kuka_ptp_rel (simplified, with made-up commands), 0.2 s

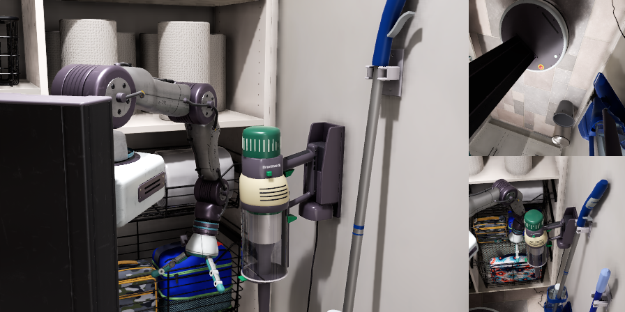R joints 14 91 75 32 58, 360 -73 105, -30 7 -95, 29 -94 -16, 119, tips 0 -99 102, 87 50 101, -87 50 100. Torso joints 929. Camera -744 -443 658, 95 24 -20, 25 -97 1

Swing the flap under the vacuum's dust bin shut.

PTP_REL {A1 -2.06, A2 -1.74, A3 8.13, A4 -7.46, A5 -0.07}
